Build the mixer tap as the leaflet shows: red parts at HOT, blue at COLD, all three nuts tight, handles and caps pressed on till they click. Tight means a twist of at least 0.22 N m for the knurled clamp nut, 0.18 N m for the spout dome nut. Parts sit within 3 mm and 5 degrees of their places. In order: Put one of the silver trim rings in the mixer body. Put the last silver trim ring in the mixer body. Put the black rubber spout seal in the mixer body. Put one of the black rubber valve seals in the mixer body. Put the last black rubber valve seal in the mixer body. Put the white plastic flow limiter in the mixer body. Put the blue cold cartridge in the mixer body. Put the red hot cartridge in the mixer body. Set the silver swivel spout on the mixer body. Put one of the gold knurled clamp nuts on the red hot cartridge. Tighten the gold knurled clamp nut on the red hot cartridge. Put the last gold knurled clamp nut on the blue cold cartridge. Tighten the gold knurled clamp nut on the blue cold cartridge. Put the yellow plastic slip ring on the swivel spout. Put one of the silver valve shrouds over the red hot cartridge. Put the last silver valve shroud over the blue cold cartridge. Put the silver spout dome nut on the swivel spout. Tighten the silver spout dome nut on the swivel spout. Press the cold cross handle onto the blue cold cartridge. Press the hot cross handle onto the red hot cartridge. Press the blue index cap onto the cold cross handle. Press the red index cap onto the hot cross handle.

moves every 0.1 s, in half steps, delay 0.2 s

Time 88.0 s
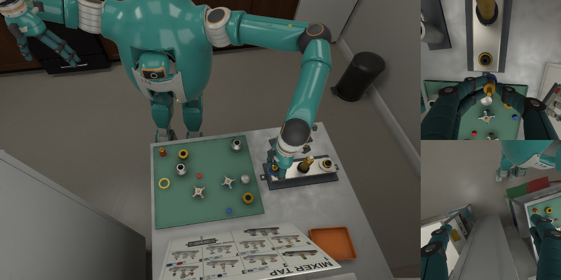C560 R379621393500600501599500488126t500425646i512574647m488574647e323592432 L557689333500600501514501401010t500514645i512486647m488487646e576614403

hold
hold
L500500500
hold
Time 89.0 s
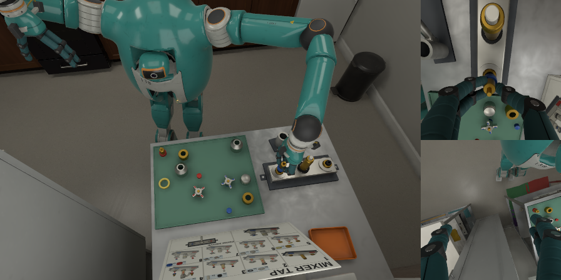C560 R379621393500600501599500488126t500425646i512574647m488574647e323592432 L563691336501600502514502401010t500514645i512486647m488487646e578614406

L500510502
L500510500
L500510500
L500508500e497496495
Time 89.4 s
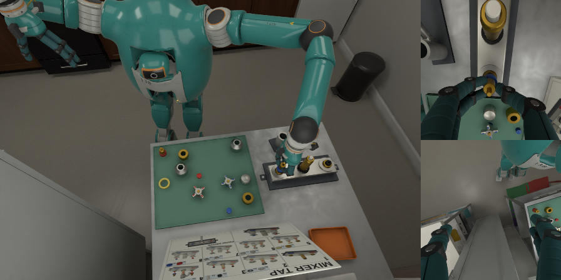C560 R379621393500600501599500488126t500425646i512574647m488574647e323592432 L564693336503600502514502401010t500514645i512486647m488487646e577615406

L498508500
L498506498t500492497i500508497m500505499
hold
hold
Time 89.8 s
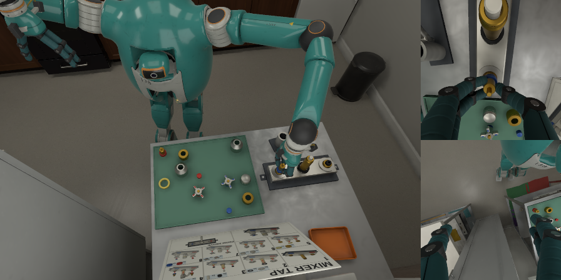C560 R379621393500600501599500488126t500425646i512574647m488574647e323592433 L563695336503600502514501401010t500514645i512486647m488487646e577614405

Lt500494498i500506498m500504499
Lt500498499i500502499m500501499
Lt500501500i500499500m500499500
Lt500502500i500498500m500498500
Lt500503500i500497500m500496500
Lt500504500i500496500m500495500
Lt500505500i500495500m500494500
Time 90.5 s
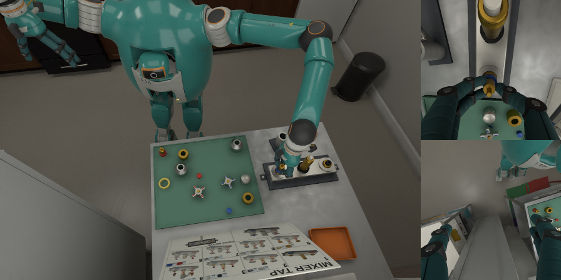C560 R379621393500600501599500488126t500425646i512574647m488574647e323592433 L563695336503600502514502401014t500516645i512484647m488486647e577615405

hold
Li500498500
Lm500499500
L500496500
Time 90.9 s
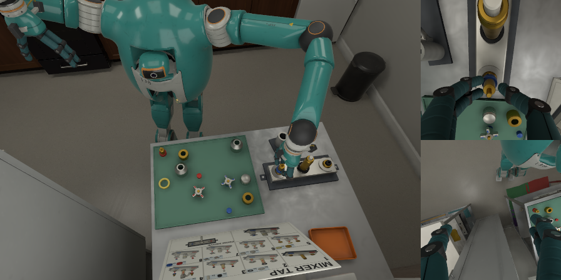C560 R379621393500600501599500488126t500425646i512574647m488574647e323592433 L563696336503600502514502401024t500521645i512480647m488480647e577615405

L492476503
L477456505
L444458510
L413474517
L394492523
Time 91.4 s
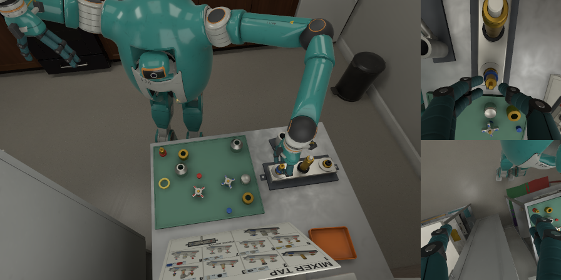C560 R379621393500600501599500488126t500425646i512574647m488574647e323592433 L561691337503600502514501401025t500521645i512480647m488479647e577613406

L390502522
L388508522502500502500
L390508522e472494457
L390508522e467494453
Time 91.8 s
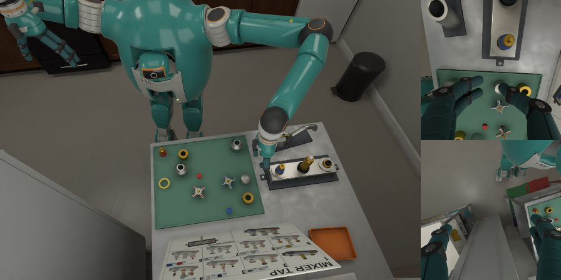C560 R379621393500600501599500488126t500425646i512574647m488574647e323592433 L540688341503600501514501401025t500521645i512480647m488479647e575612403

L390508522
L390508522
L390508522
L392508523
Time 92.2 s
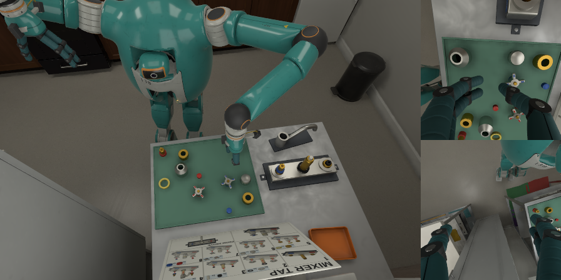C560 R379621393500600501599500488126t500425646i512574647m488574647e323592432 L516690345503600501514501401025t500521645i512480647m488479647e568612393

L390510522
L392510521e428504443
L390508522502500502500e421502444
L390508522e414506449
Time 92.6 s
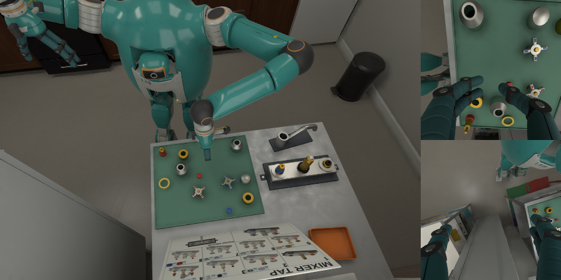C560 R379621393500600501599500488126t500425646i512574647m488574647e323592432 L492692350502600501514501401025t500521645i512480647m488479647e556614380

L392510521e412512453
L392506519e409508460
L400514520
L423516515
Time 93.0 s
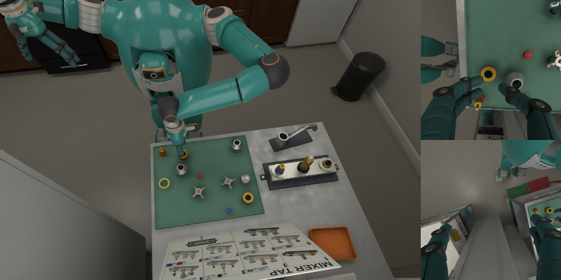C560 R379621393500600501599500488126t500425646i512574647m488574647e323592433 L468693354502600502514502401025t500521645i512480647m488479647e538615369

L450518509
L475514504
hold
L500500500
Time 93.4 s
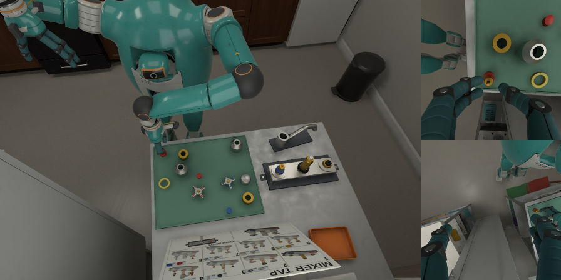C560 R379621393500600501599500488126t500425646i512574647m488574647e323592432 L452696358501600502514502401025t500521645i512480647m488479647e522618364

hold
hold
L500516500498500502500
L500534500496500501500
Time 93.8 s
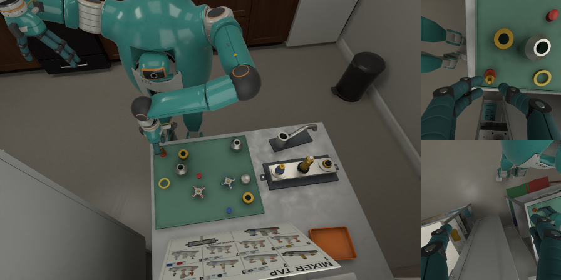C560 R379621393500600501599500488126t500425646i512574647m488574647e323592432 L450697358501600502514502401025t500521645i512480647m488479647e521619363

L500542502
L500538502
L500528500
L500520500
